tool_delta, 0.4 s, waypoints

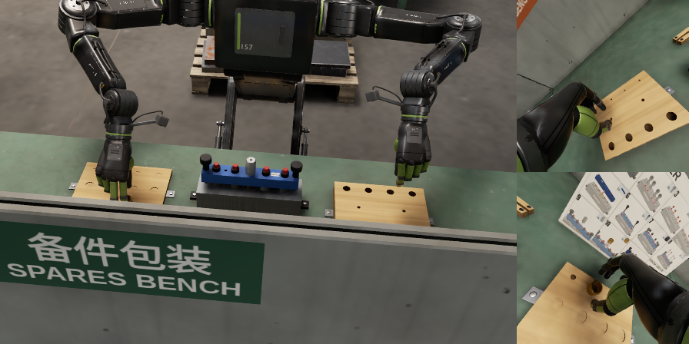R -286 1017 1009, 0 100 -1, -8 -1 -100, 53, tips 15 13 124, 24 81 125, 7 81 126, -9 40 66, -22 39 60. L 374 940 1015, 1 100 0, 8 0 100, 11, tips 14 -28 124, 15 -65 125, 7 -44 74, -10 -40 66, -22 -39 59. Base. Camera 1869, 3 68 73, 100 -4 0

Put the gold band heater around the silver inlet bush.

R500501507500500500490t500505500i499495500m500495500r500500500l500500500 L500500500t500500500i500500500m500500500r500500500l500500500 B500500500
